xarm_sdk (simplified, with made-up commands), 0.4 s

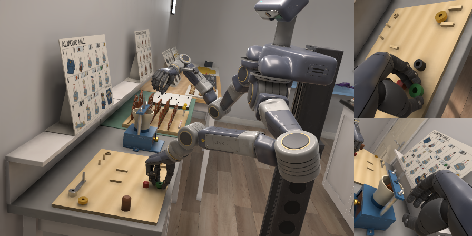R 471 -282 217, 22 48 -85, 31 79 53, 20, tips 15 30 124, 21 64 125, 4 64 125, -12 65 122, -28 67 109. L 369 250 30, 0 0 -100, -81 58 0, 19, tips 15 -29 124, 24 -63 126, 6 -64 125, -10 -40 61, -21 -40 55. Base. Camera 272 1210 549, 7 -95 -29, -99 -11 13
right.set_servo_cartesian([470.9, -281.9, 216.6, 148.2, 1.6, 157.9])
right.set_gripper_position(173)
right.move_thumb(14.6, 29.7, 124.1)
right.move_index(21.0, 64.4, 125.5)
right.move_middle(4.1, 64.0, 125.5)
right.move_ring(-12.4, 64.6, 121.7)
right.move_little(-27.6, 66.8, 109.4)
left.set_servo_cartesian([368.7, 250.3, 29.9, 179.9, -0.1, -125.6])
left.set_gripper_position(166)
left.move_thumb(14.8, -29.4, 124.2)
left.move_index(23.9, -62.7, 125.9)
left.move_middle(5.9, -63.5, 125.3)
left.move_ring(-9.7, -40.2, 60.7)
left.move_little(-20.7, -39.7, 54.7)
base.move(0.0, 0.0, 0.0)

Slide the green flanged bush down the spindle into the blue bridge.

right.set_servo_cartesian([470.8, -282.1, 216.6, 148.2, 1.6, 157.9])
right.set_gripper_position(175)
right.move_thumb(14.7, 29.4, 124.2)
right.move_index(21.0, 64.4, 124.7)
right.move_middle(4.1, 64.8, 124.7)
right.move_ring(-12.4, 64.6, 121.8)
right.move_little(-27.6, 67.4, 109.2)
left.set_servo_cartesian([369.7, 247.3, 54.0, 179.9, -0.1, -125.6])
left.set_gripper_position(35)
left.move_thumb(15.8, -39.4, 122.1)
left.move_index(22.9, -57.5, 123.9)
left.move_middle(5.6, -59.9, 124.1)
left.move_ring(-9.7, -41.2, 57.1)
left.move_little(-21.1, -40.5, 51.6)
base.move(0.1, 0.0, 0.0)
